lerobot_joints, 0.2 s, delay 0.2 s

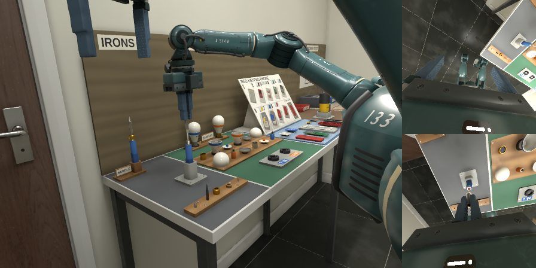R joints 126 24 -114 66 -57 96 -123, 538 -170 201, 0 0 -100, -34 -94 0, 8. L joints 150 10 -139 52 -27 108 -154, 471 156 364, 0 0 -100, 0 -100 0, 110. Torso joints 246. Base. Camera 205 471 331, 40 -88 -25, -92 -40 -6
{"right_j1.pos": 125.9, "right_j2.pos": 23.7, "right_j3.pos": -114.1, "right_j4.pos": 66.1, "right_j5.pos": -57.1, "right_j6.pos": 96.2, "right_j7.pos": -122.8, "right_grip.pos": 8, "left_j1.pos": 150.5, "left_j2.pos": 9.7, "left_j3.pos": -138.6, "left_j4.pos": 52.0, "left_j5.pos": -27.3, "left_j6.pos": 108.2, "left_j7.pos": -154.4, "left_grip.pos": 100, "t1.pos": 245.7, "forward.pos": 0.0, "left.pos": 0.0, "turn_left.pos": 0.0}

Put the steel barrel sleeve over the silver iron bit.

{"right_j1.pos": 125.1, "right_j2.pos": 24.4, "right_j3.pos": -114.3, "right_j4.pos": 67.7, "right_j5.pos": -57.7, "right_j6.pos": 94.8, "right_j7.pos": -122.1, "right_grip.pos": 0, "left_j1.pos": 150.5, "left_j2.pos": 9.7, "left_j3.pos": -138.6, "left_j4.pos": 52.1, "left_j5.pos": -27.3, "left_j6.pos": 108.2, "left_j7.pos": -154.4, "left_grip.pos": 100, "t1.pos": 245.7, "forward.pos": -0.2, "left.pos": 0.0, "turn_left.pos": 0.0}
